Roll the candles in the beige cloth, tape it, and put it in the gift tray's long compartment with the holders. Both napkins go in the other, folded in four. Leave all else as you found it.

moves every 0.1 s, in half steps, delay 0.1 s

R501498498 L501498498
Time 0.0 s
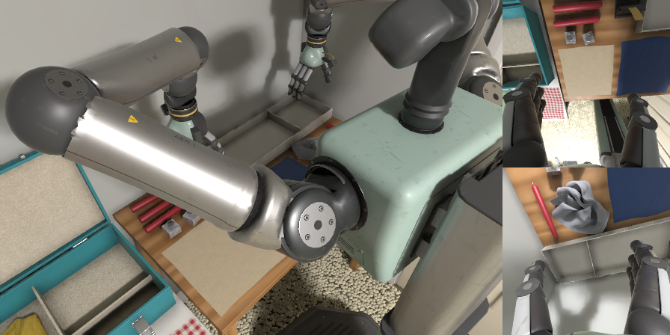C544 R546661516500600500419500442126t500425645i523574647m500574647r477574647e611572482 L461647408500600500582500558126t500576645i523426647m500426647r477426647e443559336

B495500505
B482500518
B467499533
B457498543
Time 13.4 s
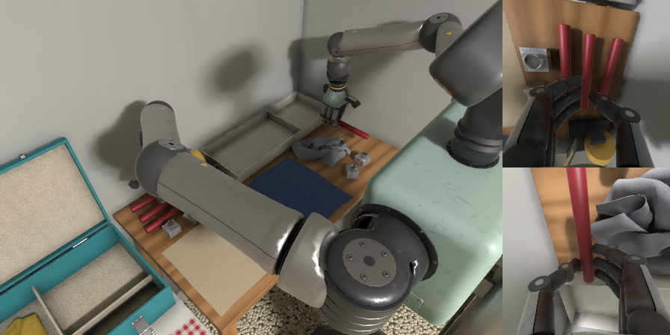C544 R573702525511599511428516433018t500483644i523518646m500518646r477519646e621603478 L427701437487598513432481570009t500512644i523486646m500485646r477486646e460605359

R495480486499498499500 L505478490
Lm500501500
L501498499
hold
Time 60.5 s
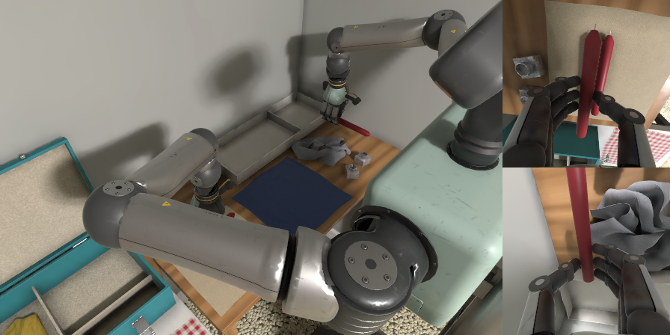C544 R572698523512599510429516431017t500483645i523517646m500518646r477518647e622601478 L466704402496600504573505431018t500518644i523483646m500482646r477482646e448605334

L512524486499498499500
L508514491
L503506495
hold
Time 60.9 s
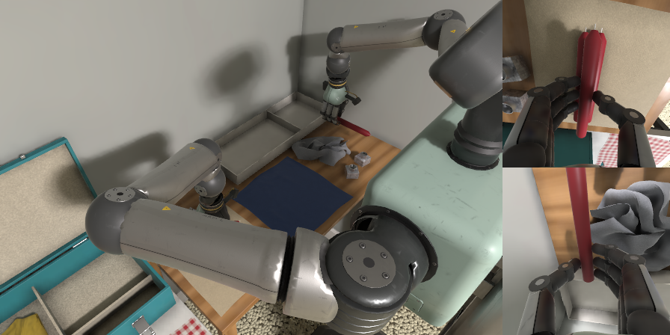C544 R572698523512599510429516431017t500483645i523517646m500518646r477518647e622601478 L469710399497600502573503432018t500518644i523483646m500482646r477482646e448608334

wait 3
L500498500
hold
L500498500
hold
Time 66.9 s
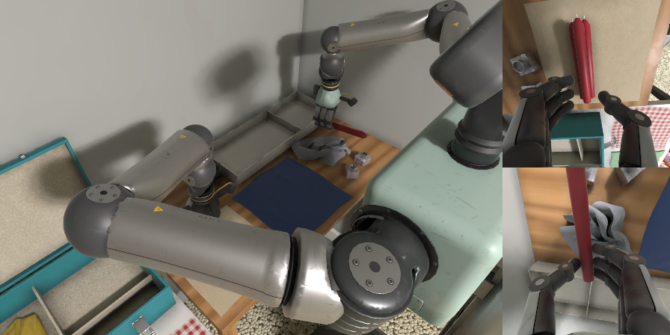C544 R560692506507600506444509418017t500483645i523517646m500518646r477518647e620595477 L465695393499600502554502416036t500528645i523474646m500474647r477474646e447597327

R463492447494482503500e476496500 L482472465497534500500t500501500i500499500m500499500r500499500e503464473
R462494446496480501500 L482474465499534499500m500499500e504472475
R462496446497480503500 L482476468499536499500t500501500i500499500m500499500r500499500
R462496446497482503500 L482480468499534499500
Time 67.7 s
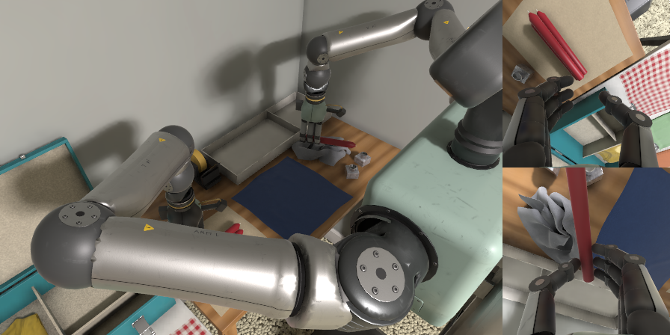C544 R545690485503600504468505405017t500483645i523517646m500518646r477518647e611593477 L457686381500600501509501400039t500529645i523472646m500472647r477472646e447589311

R460500447500480503500e459492494 L484488474500532500500
R461500444500478503500 L486488472500532500500e504490478
R461498444501478501500 L486488472500534500500
R459500445501478501500 L487488474500534500500
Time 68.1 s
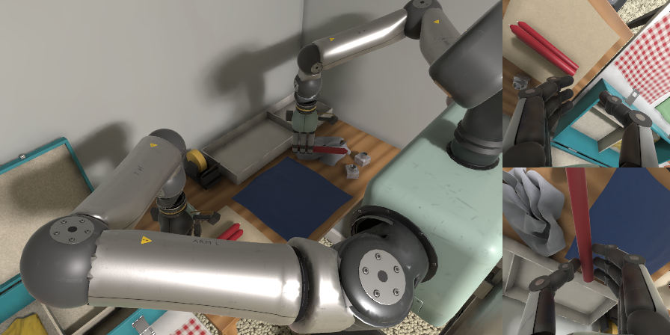C544 R536691474502600504484504401017t500483645i523517646m500518646r477518647e603592476 L454684375500600500485500401039t500529645i523472646m500472647r477472646e448587305

R458502444499476501500 L487490474500534500500
R458502444499478501500 L487490474500534500500
R458500444500478503500 L487490474500534500500
R458500441500478503500t500513495m500492497r500491497 L487490474500534500500
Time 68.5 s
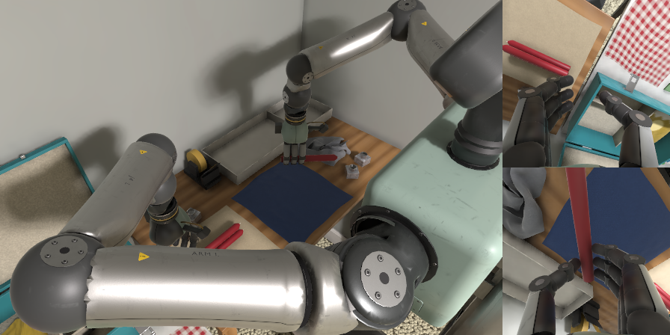C544 R526691462500600504500504400017t500483645i523517646m500518646r477518647e593592474 L451682369500600500460500409039t500529645i523472646m500472647r477472646e448587299

R459502443500478503500 L489492475500536500500
R461502444500478503500e446496479 L490492477500536500500e505494485
R461502444500478500500 L491494478500534500500
R461500444500480500500 L493494480500534500500
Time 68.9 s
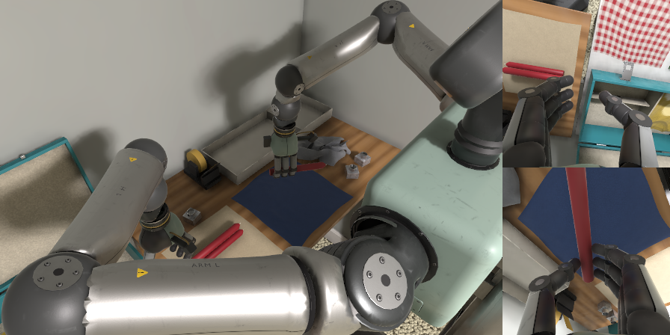C544 R516692448498600504519505402017t500482645i523517646m500517646r477518647e583592470 L447680363500600500434501425039t500529645i523472646m500472647r477472646e449587293

R462502446500482503500 L493496480499534501500
R463502447500482503500 L495496483499534501500
R463504447500482503500 L498496483500534500500
R463504447501484501500 L498498483500534500500
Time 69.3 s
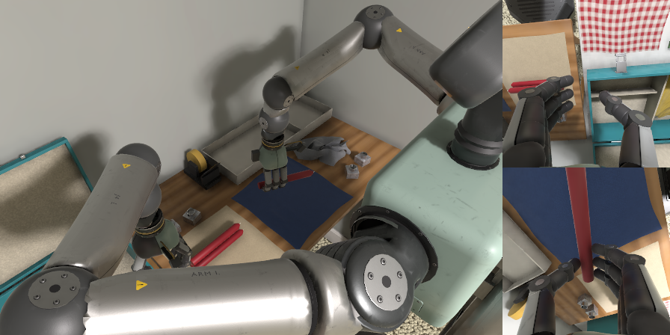C544 R507693436496600504533505406017t500482645i523517646m500517646r477518647e572592464 L445680359500600500417500444039t500529645i523472646m500472647r477472646e450588289

R462504443500484500500 L498498483500536500500
R461504441501484501500 L498498486500536500500
R462506443501484501500e449500455 L498498486500536500500e503496492
R461506441501484501500 L499498484500538500500
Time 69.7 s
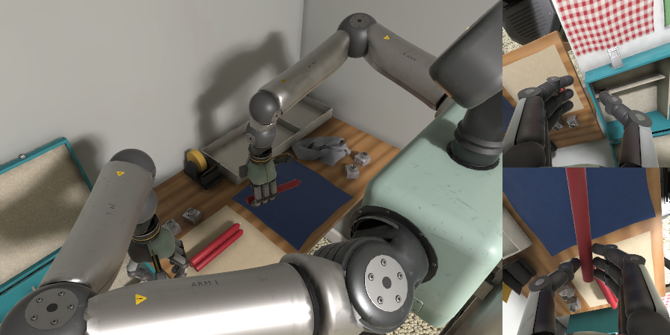C544 R498694423495600504544506411017t500482645i523517646m500517646r477518647e561594457 L444680356501600500405501469039t500529645i523472646m500472647r477472646e451589285

R461508441503484500500 L499498484500538500500
R462510440504484502500 L499498484500536500500
R462510440503484503500 L499498484501536501500
R464510441501484501500 L501498486501536501500
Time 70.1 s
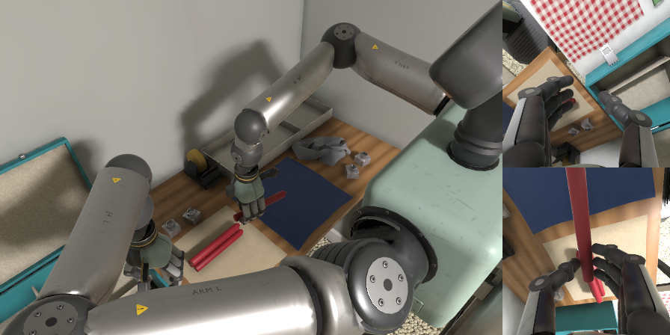C544 R489697410494600505555508417017t500482645i523517646m500517646r477518646e550594446 L443680352501600500400501497039t500529645i523472646m500472647r477472646e452589282

R466510447503486500500 L501498489500536500500
R469512450503488500500 L501496489500534500500
R470512452501488501500 L502496487500534500500e505494493
R473512455501488501500 L503498489500532500500e503496495
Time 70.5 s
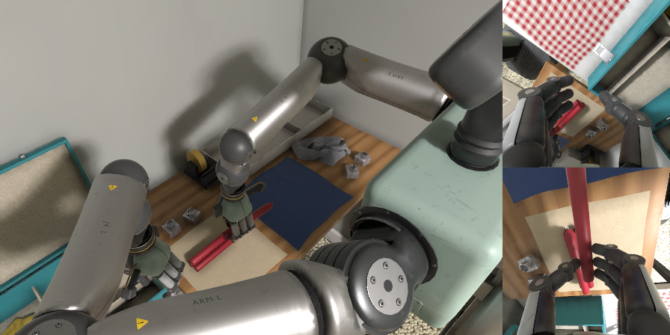C544 R481700398494600506563509423017t500482645i523517646m500517646r477518646e541597434 L443679349500600500403500524039t500529645i523472646m500472647r477472646e452591279

R477512459504492502500 L505498490500530500500
R479512462501494501500 L506500492500528500500
R483514467501494501500 L506498492500528500500
R487516474501494501500 L507496493499526501500
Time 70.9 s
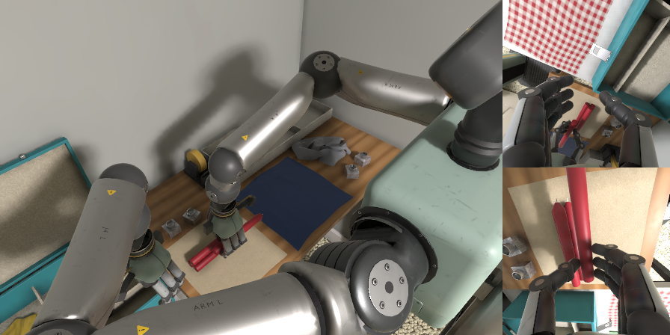C544 R475703389493600507568510427017t500482645i523517646m500517646r477518646e536600424 L443680347501600500411500545039t500529645i523472646m500472647r477472646e453591277

R488518478 L509496495499526501500
R490520480500498500500e490536480 L507498496500526500500
R491524478500496500500e489570488 L507498496500524500500
R494526481e495588491 L509498495500522500500
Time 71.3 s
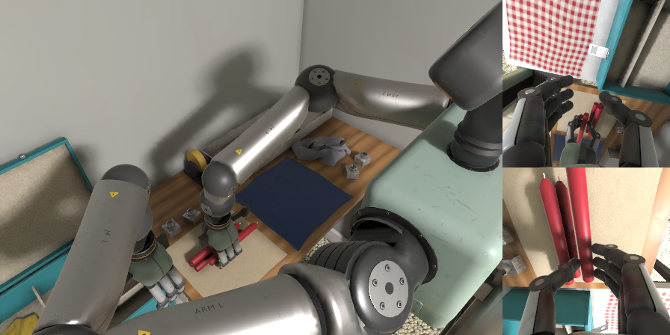C544 R472708384493599507570510429017t500482645i523517646m500517646r477518646e533605419 L444680346500600500421500562039t500529645i523472646m500472647r477472646e453591276

R496524487e499590490 L509498495500518500500
R500518492e505580490 L507498496500514500500
R503512495e505556490 L506498497500508500500
R504506499501498501500e500528492 L504498499500504500500
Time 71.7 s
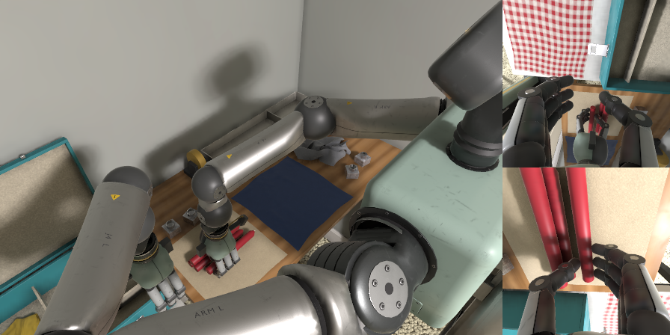C544 R471712382493599507571510430017t500482645i523517646m500517646r477518646e533623418 L445679345500600500429501571039t500529645i523472646m500472647r477472646e454592275

hold
R503496500500500500500
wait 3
L504496502
R504498502
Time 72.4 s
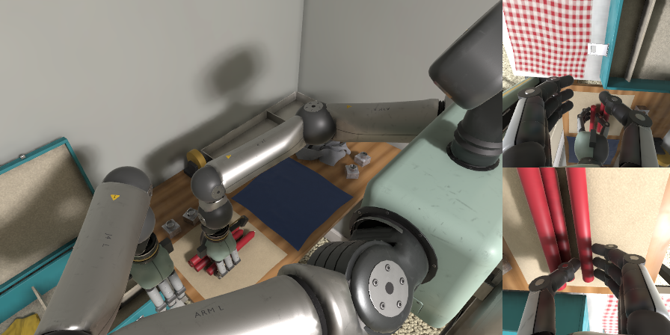C544 R471713382493599507571510430017t500482645i523517646m500517646r477518646e534627418 L445680345501600500431501572039t500529645i523472646m500472647r477472646e454592275

L504496502
R504498502
hold
hold
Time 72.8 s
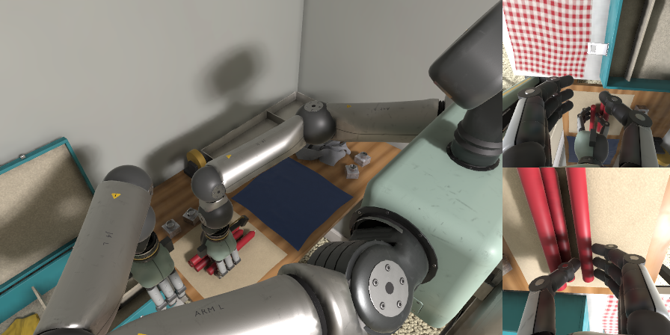C544 R471713382493599507571510430017t500482645i523517646m500517646r477518646e534627418 L445679345500600499431501572039t500529645i523472646m500472647r477472646e454591275

R503500500
R503504497
R502506496
R502508496e501520489
R503510497e502524490
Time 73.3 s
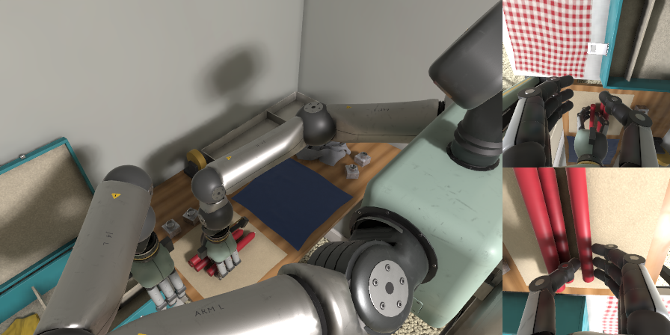C544 R471714381493599507571510430017t500482645i523517646m500517646r477518646e534627417 L445679345500600500431501572039t500529645i523472646m500472647r477472646e454591275

R506510497t500510496i500495498m500495498r500494498e500518492
R504504499t500504499i500498500m500498500r500498500
Rt500499500i500501500m500501500r500501500
hold
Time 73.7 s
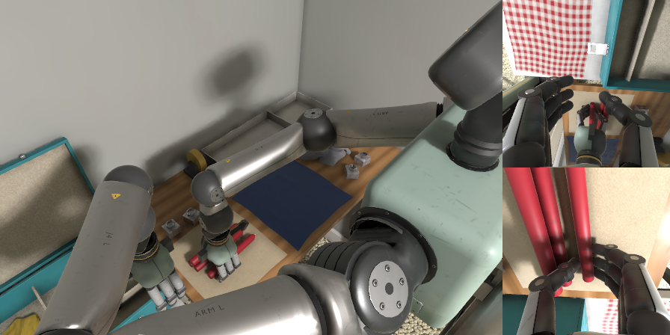C544 R471716381493599507571510430018t500482645i523517646m500518646r477518647e534631416 L445679345501600500431501572039t500529645i523472646m500472647r477472646e454592275

Rt500499500i500501500m500501500r500501500
Ri500501500m500501500r500501500
Rt500498500i500503500m500503500r500503500
Rt500497500m500502500
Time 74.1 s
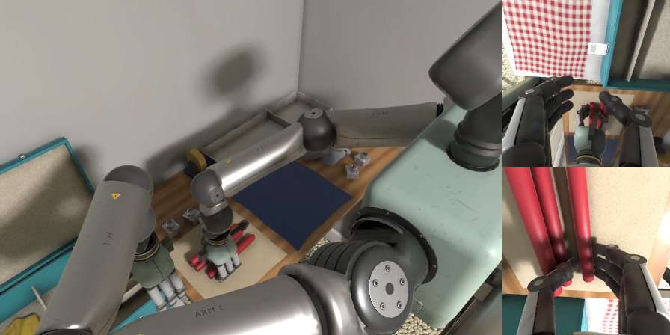C544 R471716381493599507571510430021t500480645i523518646m500519646r477520647e534631416 L445679345500600500431501572039t500529645i523472646m500472647r477472646e454592275

Rr500501500
hold
hold
hold
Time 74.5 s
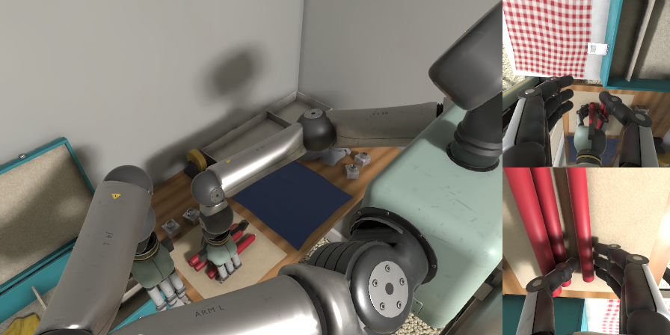C544 R471716381493599507571510430025t500478645i523521646m500521647r477522647e534631416 L445679345501600500431501572039t500529645i523472646m500472647r477472646e454592275

Rt500499500i500499500
hold
Rt500498500
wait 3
R503492500 L503500500
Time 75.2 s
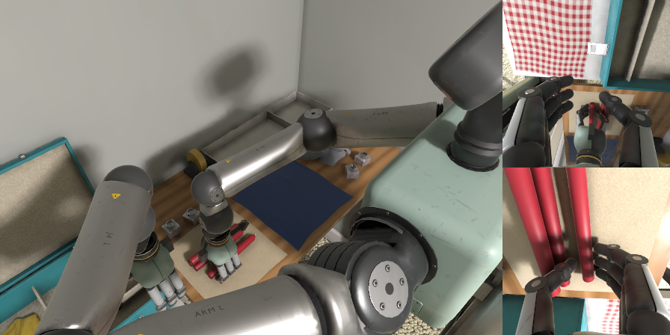C544 R471716381493599507571510430027t500477645i523520646m500521647r477522647e534631416 L445679345501600500431501572039t500529645i523472646m500472647r477472646e454592275

R503484500i500501500e496484498 L506500500m500501500
R504474499t500500499e494474500 L507500502m500501500
R506466500499500499500t500501500e494466503 L507502502
R507468502e494468503 L507502502i500501500r500501500
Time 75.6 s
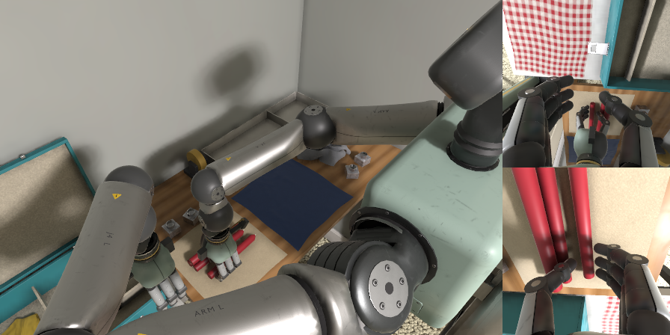C544 R471714381493599508571510430027t500476645i523520646m500521647r477522647e534628417 L446680346501600499431501572039t500529645i523472646m500473647r477472646e454591275

R508472503499500499500t500499500i500501500m500501500r500501500e497472505 L510504502t500499500
R515478505499500499500t500499500e499472511 L514508506t500497500m500502500
R526482509497500497500i500502500m500502500e504470523 L522512510t500499500m500501500r500501500
R540484515496502498500r500501500e512470537 L530518516t500498500i500501500m500502500r500501500e493494519
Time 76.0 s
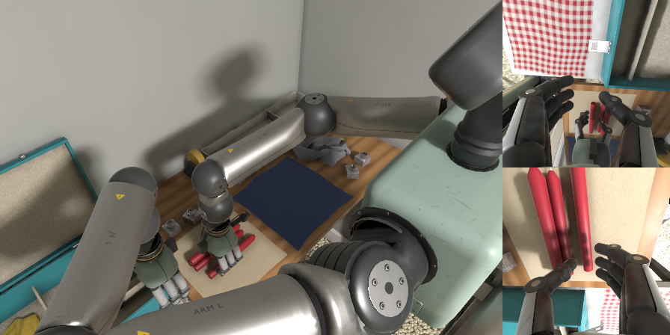C544 R473708381494600507571509430028t500476645i523522646m500522647r477522647e534621420 L447681346501600500430501572037t500528645i523473646m500474647r477473646e453592276

R551486521496502498500t500499500r500501500e517466546 L538524522t500494498i500504499m500504499r500504499e490490528
R558488523497502497500m500501500e520460549 L545528527t500499500i500502500m500501500r500502500e487494536
R560492522497502497500t500499500i500501500m500501500r500501500e520458544 L545532527t500497500m500502500e487498539
R556492520497502497500t500499500e521460538 L543532524t500501501m500500501e488500540
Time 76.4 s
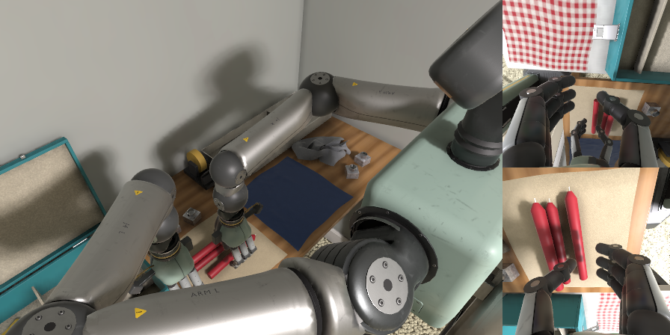C544 R481705385495600504571506429030t500476645i523523646m500523647r477523647e537614430 L454686350500600499431501572031t500525644i523475646m500476646r477475646e451590282

R550494517497502497500e519466534 L538532522t500498500i500501500m500501500r500501500
R543500512497502497500e516472524 L537534520t500501500m500499500e487516539
R538506509497500497500e512478516 L534538520e485530537
R536514508497500497500e512492516 L533542519m500499500e487532539
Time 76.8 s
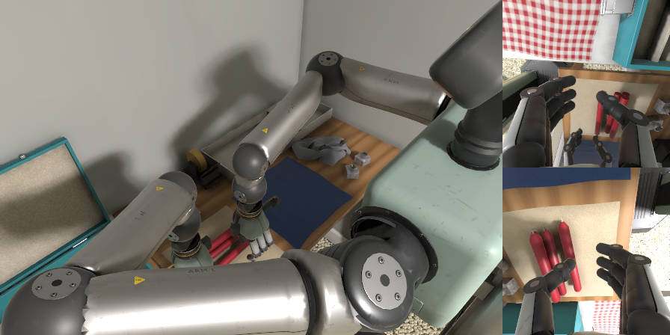C544 R494704389497600503569504428031t500475645i523524646m500524647r477524647e542606437 L463694356500600499431501572030t500525644i523476646m500477647r477476646e448591292

R535518506 L531544520501500501500e487538536
R535522506499500499500 L534546520
R532522506 L533546519
R528522504499500499500 L529540517
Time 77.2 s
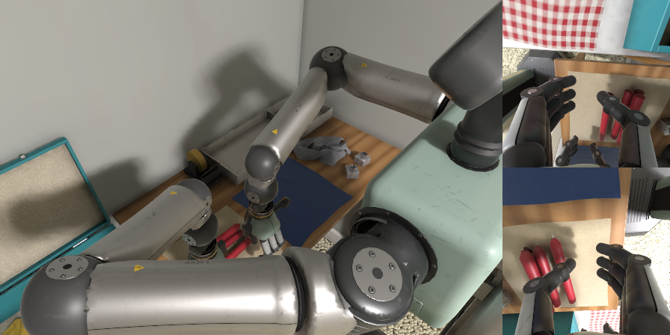C544 R500708390499600502569502428032t500475645i523524646m500524647r477524647e544606441 L469703360500600500431500572032t500526644i523476646m500476647r477476646e446599301

R524520503499500499500 L525534513
R517514501 L518524508
R511510501499500499500 L512516505e497520508
hold
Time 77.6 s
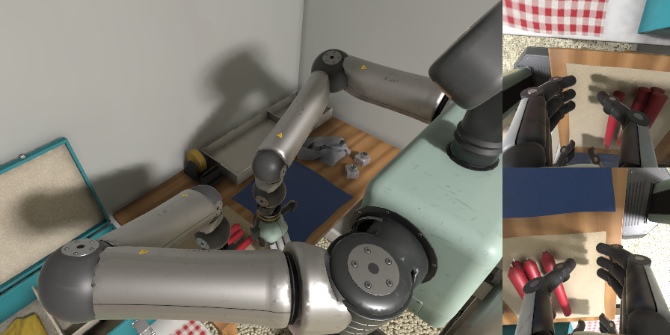C544 R505713391500600501569501428032t500475645i523524646m500524647r477524647e546609443 L475712363500600499431500572032t500526644i523476646m500476647r477476646e445603308

hold
hold
L503498500
hold
R503502500 L503502500
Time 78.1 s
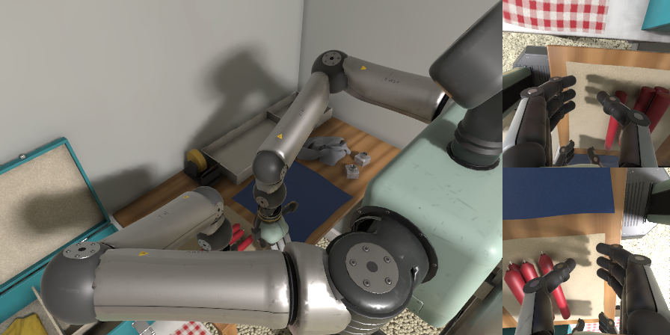C544 R506714391500600500569500428032t500475645i523524646m500524647r477524647e546609444 L476714364500600500431500572032t500526644i523476646m500476647r477476646e444605308

R503504500 L501504499499500499500
R504508499497500500500 L502508496
R504510499 L502512496499500499500
R504512499497500497500 L502512496499500499500
